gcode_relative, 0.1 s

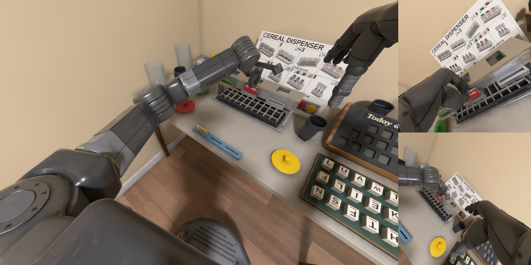R 435 -79 384, 17 2 -98, 98 8 17, 96, tips 15 -12 123, 21 106 124, 4 106 125, -13 107 122, -28 104 102. L 694 80 163, 16 1 -99, -97 21 -15, 0, tips 14 -40 123, 24 -52 126, 6 -52 125, -10 -43 56, -22 -42 51. Base. Head 26 48. Camera 106 34 545, 54 29 -79, 43 -90 -4

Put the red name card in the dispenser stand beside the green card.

T2 G91 G1 X-0.1 Y0.3 Z-1.9 A-1.0 B0.2 C-0.1 S0.0
